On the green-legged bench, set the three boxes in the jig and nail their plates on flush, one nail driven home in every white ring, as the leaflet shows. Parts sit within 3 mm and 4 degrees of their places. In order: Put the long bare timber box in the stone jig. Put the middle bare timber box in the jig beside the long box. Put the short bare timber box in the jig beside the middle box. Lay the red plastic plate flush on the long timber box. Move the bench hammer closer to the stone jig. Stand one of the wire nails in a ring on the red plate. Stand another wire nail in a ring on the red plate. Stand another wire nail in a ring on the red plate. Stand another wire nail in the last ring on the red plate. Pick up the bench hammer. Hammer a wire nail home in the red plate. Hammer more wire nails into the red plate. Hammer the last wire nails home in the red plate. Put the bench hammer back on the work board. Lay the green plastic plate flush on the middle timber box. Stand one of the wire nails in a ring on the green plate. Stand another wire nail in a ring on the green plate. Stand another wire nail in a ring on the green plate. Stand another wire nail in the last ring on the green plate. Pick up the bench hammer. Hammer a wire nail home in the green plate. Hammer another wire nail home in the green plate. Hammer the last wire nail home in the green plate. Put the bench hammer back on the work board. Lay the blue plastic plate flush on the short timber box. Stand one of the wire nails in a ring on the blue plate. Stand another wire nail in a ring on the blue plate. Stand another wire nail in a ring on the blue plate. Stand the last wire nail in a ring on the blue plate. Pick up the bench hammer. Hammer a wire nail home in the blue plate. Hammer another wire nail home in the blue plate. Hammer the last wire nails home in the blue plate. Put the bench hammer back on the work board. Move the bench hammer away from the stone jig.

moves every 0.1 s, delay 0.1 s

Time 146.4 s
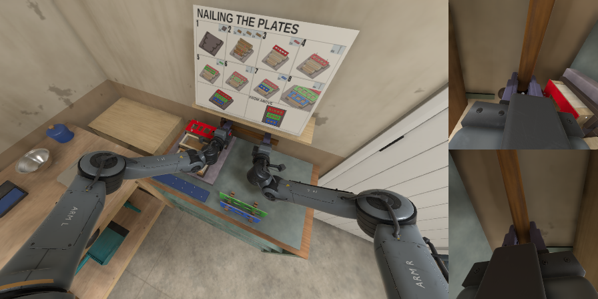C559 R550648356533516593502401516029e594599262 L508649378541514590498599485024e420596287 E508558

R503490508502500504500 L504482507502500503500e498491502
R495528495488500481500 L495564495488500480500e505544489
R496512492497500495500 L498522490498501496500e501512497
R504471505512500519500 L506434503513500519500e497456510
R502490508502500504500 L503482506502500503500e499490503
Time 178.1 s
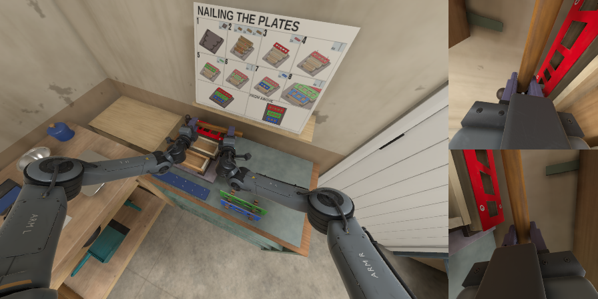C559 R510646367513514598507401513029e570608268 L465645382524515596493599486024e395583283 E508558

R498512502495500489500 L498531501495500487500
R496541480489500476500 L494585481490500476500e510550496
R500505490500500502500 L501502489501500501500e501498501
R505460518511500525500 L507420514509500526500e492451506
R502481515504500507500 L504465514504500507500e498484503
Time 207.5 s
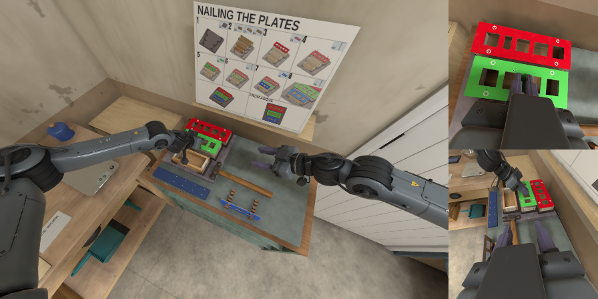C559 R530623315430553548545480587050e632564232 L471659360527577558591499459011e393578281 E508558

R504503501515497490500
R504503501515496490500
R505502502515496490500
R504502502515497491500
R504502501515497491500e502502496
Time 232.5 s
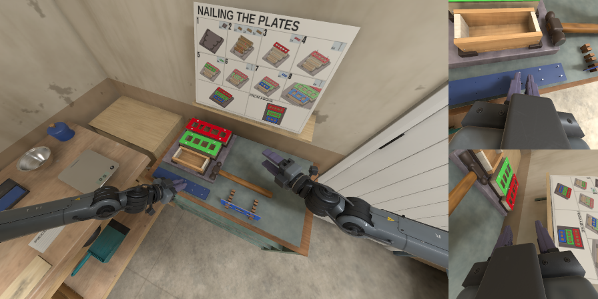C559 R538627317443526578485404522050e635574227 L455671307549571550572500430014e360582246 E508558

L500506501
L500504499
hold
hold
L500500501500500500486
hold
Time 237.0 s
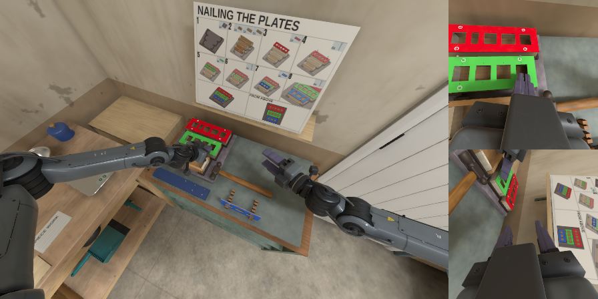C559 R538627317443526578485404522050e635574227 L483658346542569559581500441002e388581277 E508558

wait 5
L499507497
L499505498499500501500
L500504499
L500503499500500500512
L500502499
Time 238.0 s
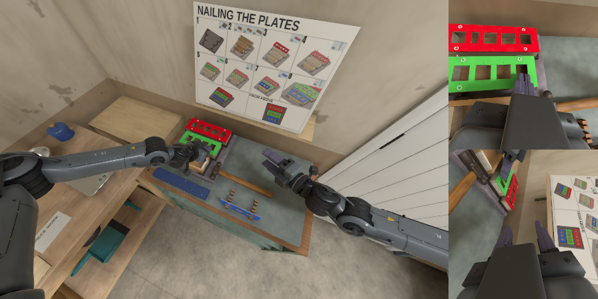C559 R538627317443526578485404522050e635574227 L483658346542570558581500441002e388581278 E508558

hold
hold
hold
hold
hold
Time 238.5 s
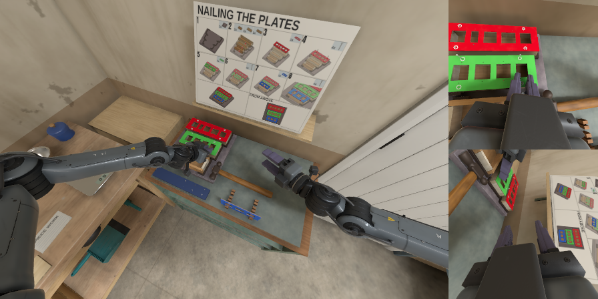C559 R538627317443526578485404522050e635574227 L483658346542570558581500441014e388581278 E508558

hold
L500493500e500492501
L498485498
L491483490500502500500
L482486479499503501500
L473490470499505501500
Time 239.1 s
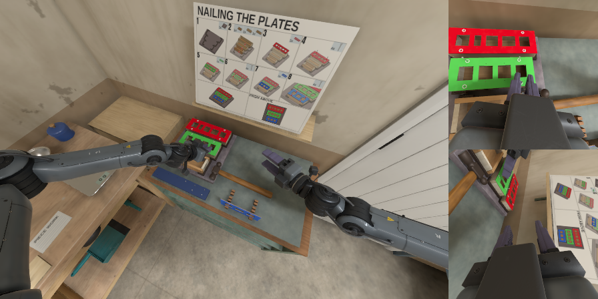C559 R538627317443526578485404521050e635574227 L481653344543570558580500440014e385578276 E508558

L468493464500506500500
L466497461500506500500
L468502461499506500500
L474515466499505500500e475501466
L480529471e485505476
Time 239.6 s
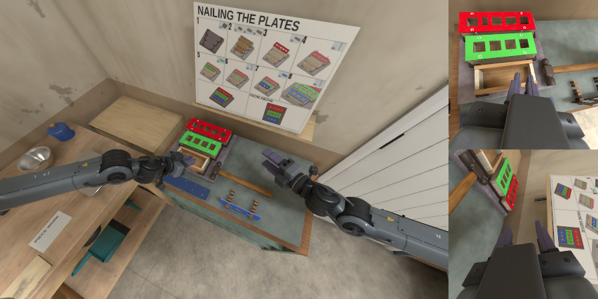C559 R538627317443526578485404522050e635574227 L463651322548571552573500432014e364576253 E508558

L487534478500501500500
L492532484
L495523490
L497514495
L498507498
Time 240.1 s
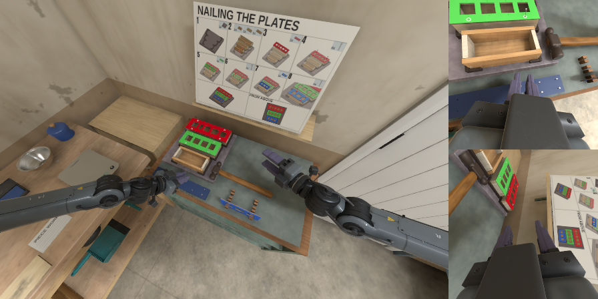C559 R538627317443526578485404522050e635574227 L457666313549571551572500431014e362581249 E508558

hold
hold
hold
hold
L500504500
L501508500
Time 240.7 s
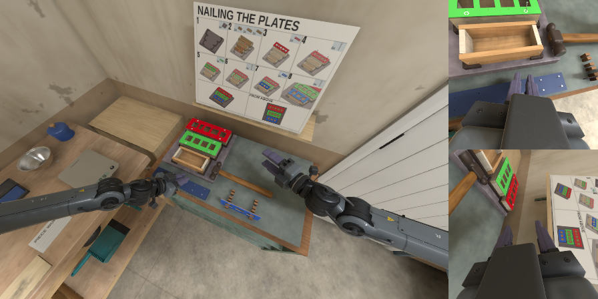C559 R538627317443526578485404522050e635574227 L457668312549571551572500431014e362581249 E508558

L501510500
L501510500
L500508499
L500506500
L500503500
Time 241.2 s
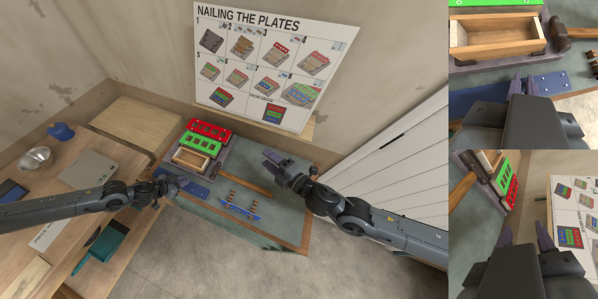C559 R538627317443526578485404522050e635574227 L457673312549571551572500431014e363583251 E508558

L500501500
hold
L500500500500500500486
hold
hold
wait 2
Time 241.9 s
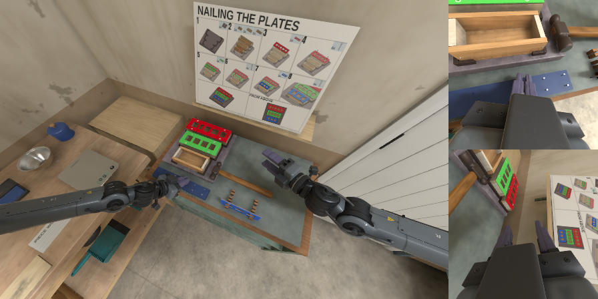C559 R538627317443526578485404522050e635574227 L457673312549571551572500431002e363583251 E508558

hold
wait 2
L500495500
L500488500
L500480502
L501474504
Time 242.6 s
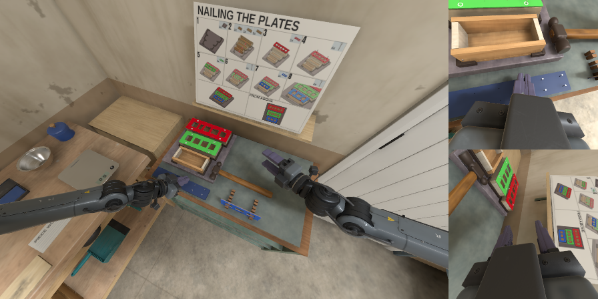C559 R538627317443526578485404522050e635574227 L457671312549571551572500431002e363582250 E508558

L501465508
L501460515
L497471530500498499500e504488508
L494486544500496499500e508491517
L492495550501495500500
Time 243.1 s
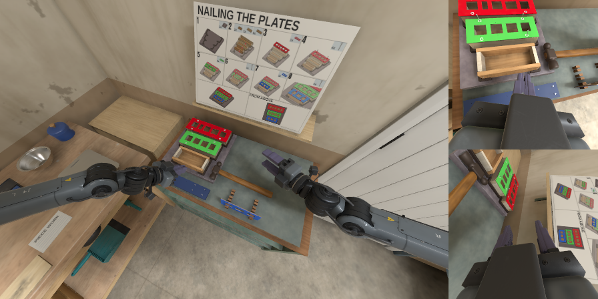C559 R538627317443526578485404522050e635574227 L457653320549570552573500432002e362576249 E508558

L492498551501494500500
L491500550501494499500
L492501549501495499500
L496504542501496500500e517501521
L500507533e518502520
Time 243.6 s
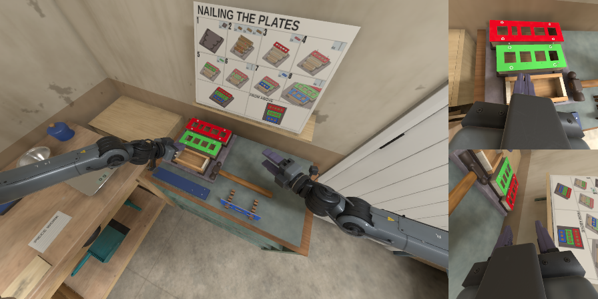C559 R538627317443526578485404522050e635574227 L452652348544569557579500439002e369576261 E508558

L503508522e513502514
L503507511500499500500
L502504504
L500501501
hold
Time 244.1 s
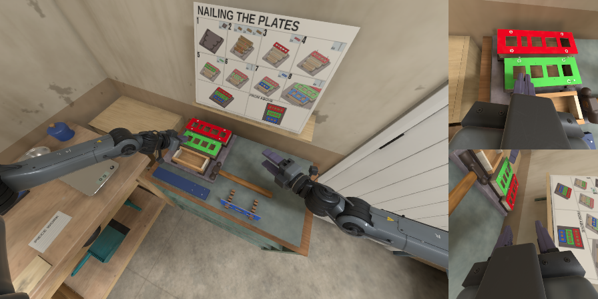C559 R538627317443526578485404522050e635574227 L453656359543569559581500441002e376578268 E508558

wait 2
L500502500
L500504500
L500505499
L500504499
L499503499
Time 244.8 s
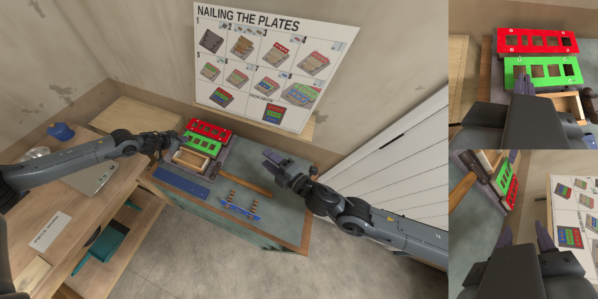C559 R538627317443526578485404522050e635574227 L453657359543569559581500441002e376578268 E508558

L499504498
L499505498499500501500
L499506497
L499508497
L499509497498500501500
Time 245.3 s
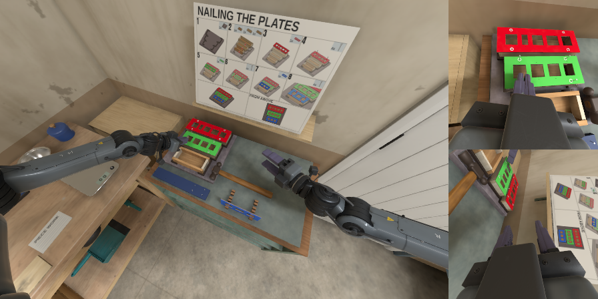C559 R538627317443526578485404521050e635574227 L453658359543569559581500441002e376579267 E508558

L499509496
L499509496
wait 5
L499508497
L499506497499500501500
L500504498
L500503499499500500512
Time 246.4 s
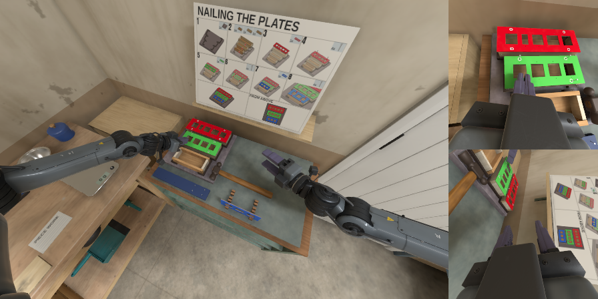C559 R538627317443526578485404522050e635574227 L453658359543569559581500441002e376579267 E508558

hold
hold
hold
hold
hold
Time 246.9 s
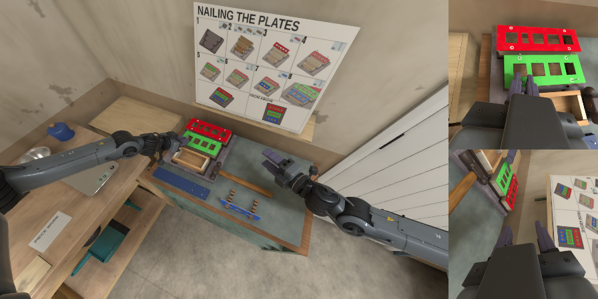C559 R538627317443526578485404522050e635574227 L453659358543569558581499441014e376579268 E508558

hold
hold
L500492500
L501484499500501501530
L506483496499506504500
L511487492497511507500
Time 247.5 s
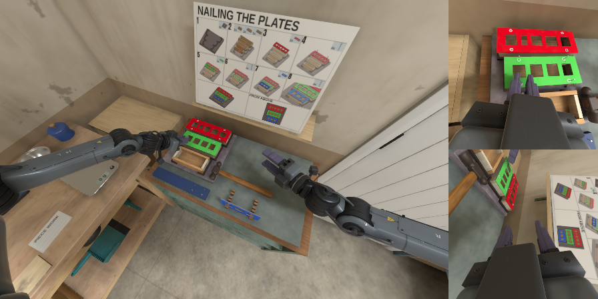C559 R538627317443526578485404522050e635574227 L453655358543569558581500441014e375578267 E508558

L515491490496513509500
L515495488495514510500e514485514
L515497488495515511500e517483515
L515497488495515511500
L515498488495514510500
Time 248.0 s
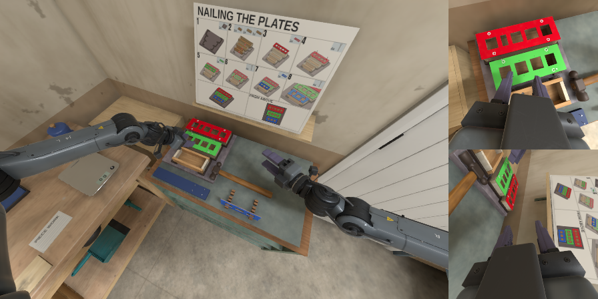C559 R538627317443526578485404522050e635574227 L461651353542580542563507422044e381570273 E508558

L515498488495514510500
L514497488495515510500
L514497488495515510500
L514497488495514511500
L514496488495514511500
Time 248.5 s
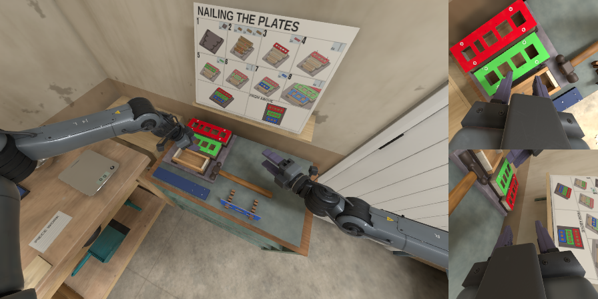C559 R538627317443526578485404522050e635574227 L469649345533592521534509406044e396562283 E508558

L514496489495515510500
L514497489495515510500
L514497488496514511500e535485510
L513496488496514511500e536484508
L513496489495514510500
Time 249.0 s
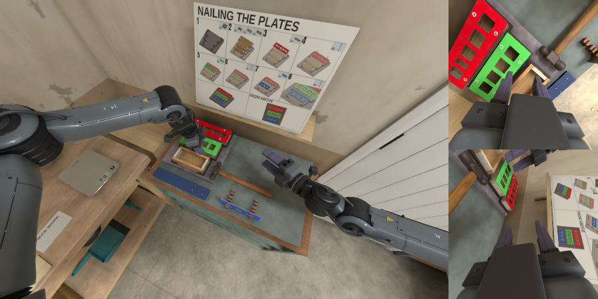C559 R538627317443526578485404522050e635574227 L477647339518598506505505400044e414554288 E508558

L513496489495515510500
L513496489495515510500
L514496488495514510500
L515499487496514511500
L517503486496514511500
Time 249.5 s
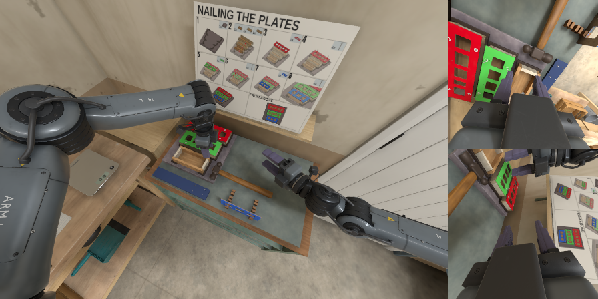C559 R538627317443526578485404522050e635574227 L485644332498600494477494403044e435550290 E508558

L520513482496513509500
L523522480496510507500
L521527481498506504500
L519527484
L513522488
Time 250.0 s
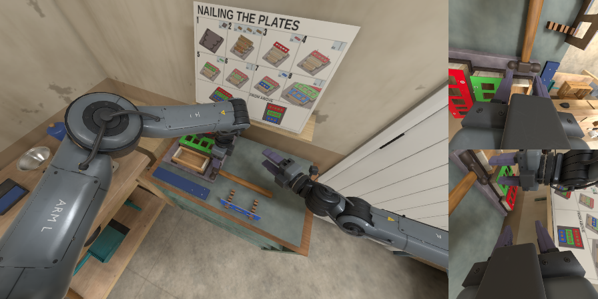C559 R538627317443527578485404522050e635574227 L496654323484598490461484409044e453557290 E508558

L508513493
L503505497
hold
L500500500
hold
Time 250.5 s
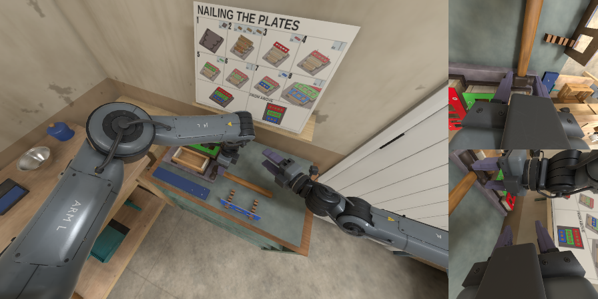C559 R538627317443526578485404522050e635574227 L499659320484598490461485409044e454559290 E508558

hold
hold
hold
hold
L500507500
L501514500500500501500e507505499
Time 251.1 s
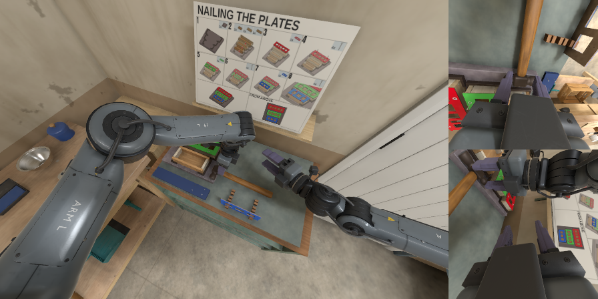C559 R538627317443526578485404522050e635574227 L499661320484598490461485409044e454560290 E508558

L500519498
L499521498
L497522498
L496521498
L495516499
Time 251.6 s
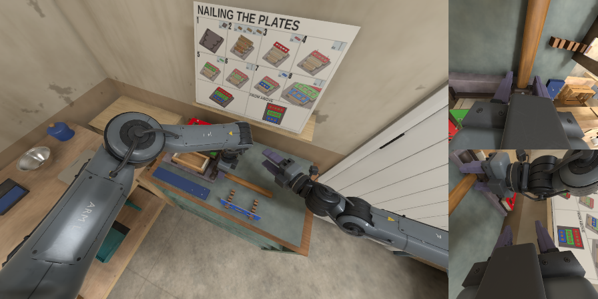C559 R538627317443526578485404522050e635574227 L498671319483598490462484409044e456565290 E508558

L496509501
L497504501
hold
L500500500
L500500500500499500460
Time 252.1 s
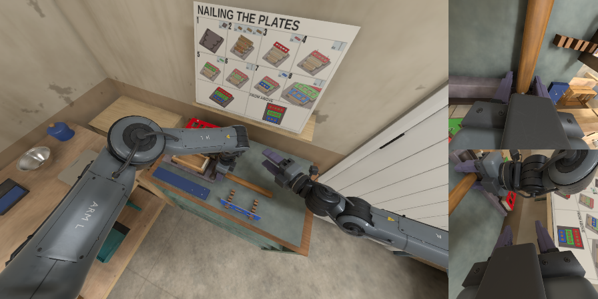C559 R538627317443526578485404522050e635574227 L497675319483598490462484409044e455568291 E508558

L500500500500499500460
L500500500500500500460
hold
L500499500500500500460
L500499500500500500472
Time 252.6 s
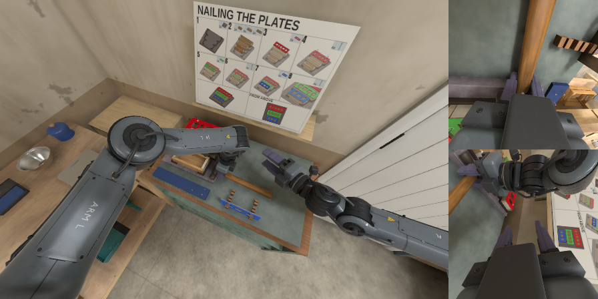C559 R538627317443526578485404522050e635574227 L497675319483598490462484409025e455568291 E508558

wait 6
L500499501
L500498501
hold
hold
hold
L500490501
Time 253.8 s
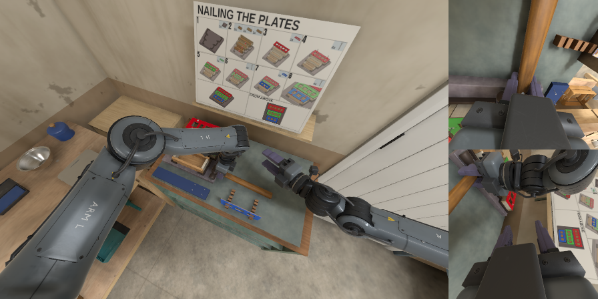C559 R538627317443526578485404522050e635574227 L497674319483598490462484409025e455568291 E508558

L500480501
L499465501
L497454503502500499500
L492459509508501496500
L484471515513501494500e459473500
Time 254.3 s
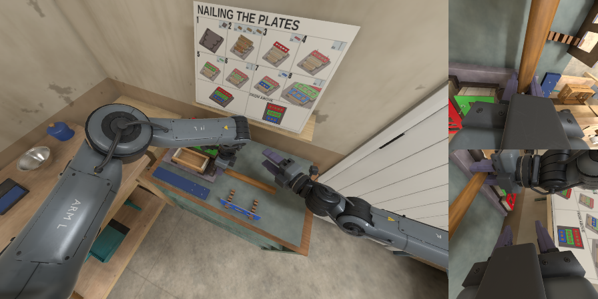C559 R538627317443526578485404522050e635574227 L496658320485599494461488408025e447555291 E508558

L481482516515501492500e455480499
L482487517516501491500e455486497
L482488517516501491500e456490495
L481488517517501491500e457493493
L481487517517501491500e458495491
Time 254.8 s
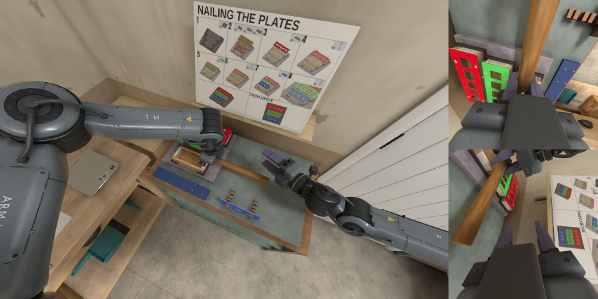C559 R538627317443526578485404522050e635574227 L487651328499598521460518410025e427549290 E508558

L481487517516501492500e459498490
L481487517516501492500e461501489
L481488517517501491500e459503486
L481487516517501491500e457510484
L481487516516501491500e454520482
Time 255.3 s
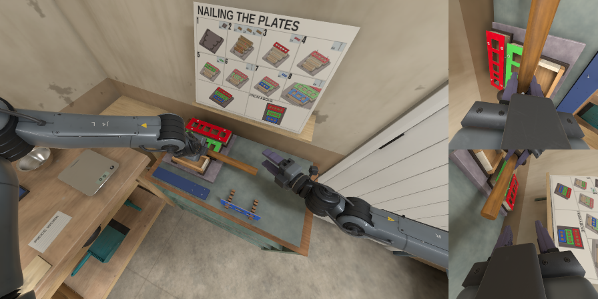C559 R538627317443526578485404522050e635574227 L475644339517583553465556424025e399550282 E508558

R500501504501504501500 L482487517517501491500e455522479
R501504508501508501500 L481487517517501491500e457525476
R501507511502512502500 L481487516517501492500e460529474
R502508514503515503500 L484486516517501492500
R502509515502517503500 L492487516517501492500e479527484
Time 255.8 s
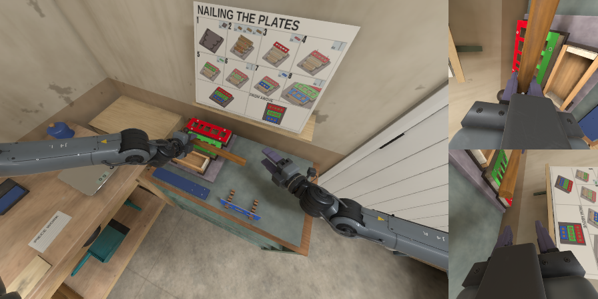C559 R538629321454523586490403521050e632580233 L465637348529558576475581447025e377563269 E508558

R502509516502517502500 L502489516518500492500e491526494
R503509516503517502500 L519495516517497494500e514523514
R503509515503518503500 L537500515515495497500e536520531
R504509515503518503500 L550502514513495498500e550520538
R504509514503518503500 L553504512512495498500e558521536
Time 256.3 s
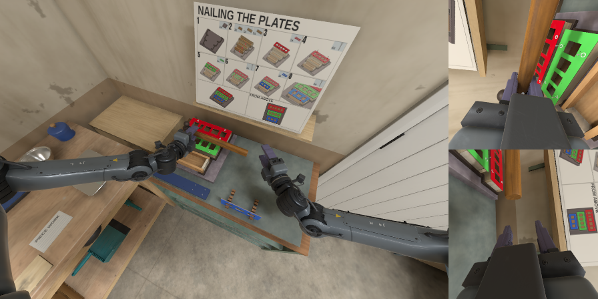C559 R540634329483518597502402518050e619593246 L474634356529530591485595473025e388576278 E508558

R503508513503517503500 L549504510510495499500e560516532
R502509512502515502500e466532515 L542504507509496499500
R501506509502512501500e474528507 L531501505507497499500
R501504505501508501500e482520503 L519501503504499500500
R500502503501504501500 L510500501
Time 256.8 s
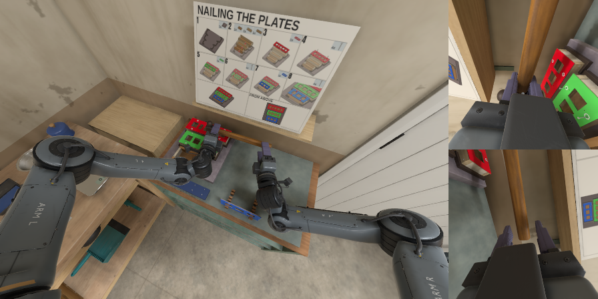C559 R541638335508514599510401513050e605606253 L494636361521515597489598487025e410581289 E508558

L503499500
hold
hold
hold
hold
Re499495503
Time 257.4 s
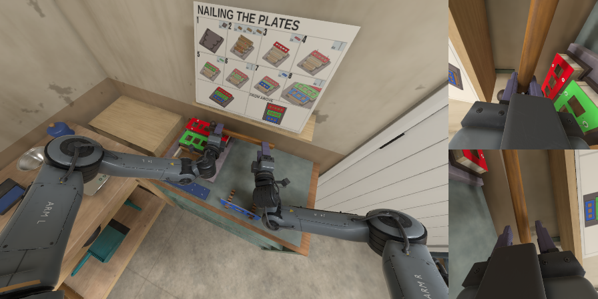C559 R541639336511513599511401512050e603608253 L496636361521514597488599488025e413582289 E508558

Re497487509
Re495481514
Re494480515
Re494483512
hold
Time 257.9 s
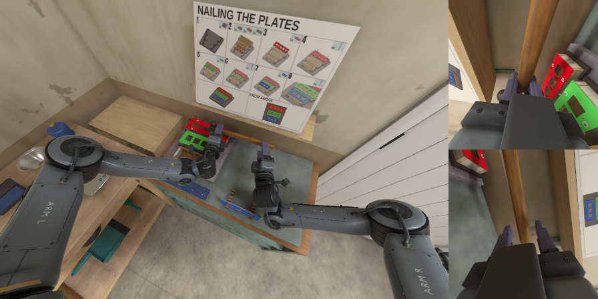C559 R541639336511513599511401512050e601601258 L496636361521514597488599488025e413582289 E508558

hold
R500500500
hold
hold
B497501500
R500500500 B486506500
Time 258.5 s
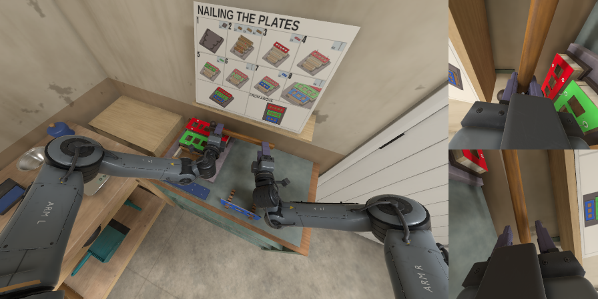C559 R541639336511513599511401512050e600599260 L496636361521514597488599488025e413582289 E508558

B472512500
B464516500
L497502496 B466515500
B478510500
hold
